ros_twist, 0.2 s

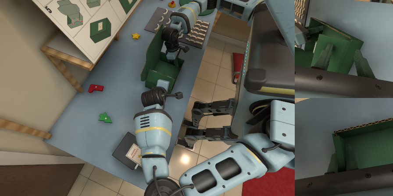R 375 -157 19, -43 1 -90, 3 100 0, 9. L 378 81 102, -15 -70 -70, -12 71 -69, 48. Base. Camera 369 444 726, 12 -40 -91, -93 -38 5

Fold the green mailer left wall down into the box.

right_twist: {linear: {x: 0.000, y: 0.000, z: 0.000}, angular: {x: 0.00, y: 0.00, z: 0.00}}
right_gripper: {position: 0.008}
left_twist: {linear: {x: 0.007, y: -0.061, z: -0.084}, angular: {x: 0.03, y: 0.35, z: -0.01}}
left_gripper: {position: 0.048}
cmd_vel: {linear: {x: 0.000, y: 0.000}, angular: {z: 0.00}}
